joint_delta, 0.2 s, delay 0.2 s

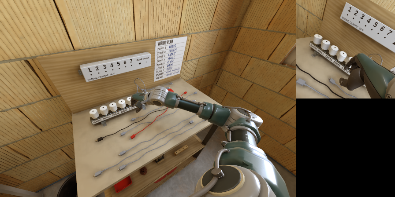R joints 32 67 -38 113 50 -47 39, 562 -240 116, 21 21 -96, 97 10 24, 17, tips 15 25 124, 15 69 125, 7 44 74, -10 40 66, -22 39 59. Torso joints 750. Base. Head -33 41. Camera 124 -51 600, 64 -41 -65, -54 -84 0

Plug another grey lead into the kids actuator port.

R456490515447599568542501t500500500i500500500m500500500r499501499l500500500 B500500500 E501500
